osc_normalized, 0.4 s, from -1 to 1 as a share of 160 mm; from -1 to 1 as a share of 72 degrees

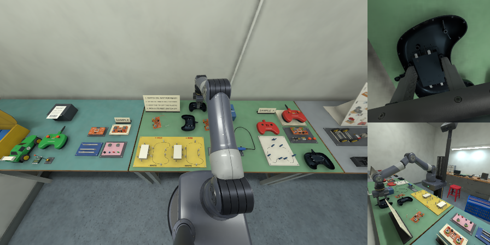R 696 41 27, 0 -1 -100, -100 0 0, 43. Base. Head 0 54. Camera 15 154 740, 58 0 -81, 0 -100 0

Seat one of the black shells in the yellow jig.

[0.001, 0.003, -0.005, 0.006, -0.001, 0.000, 0.40, 0.000, 0.000, 0.000, 0.000, 0.000]
